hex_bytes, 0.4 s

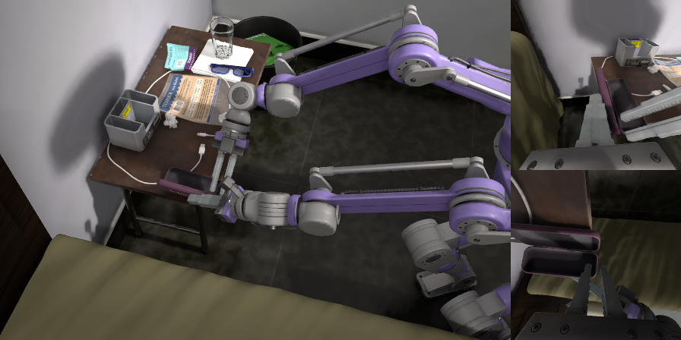R -80 1135 756, -27 68 -68, 94 4 -34, 16. L -139 1134 722, -81 45 38, 37 -13 92, 0. Camera 1194, 1 81 58, 100 -1 0

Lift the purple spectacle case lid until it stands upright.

80A80E8C779E7F2819CDD8007FF800800800800FFF
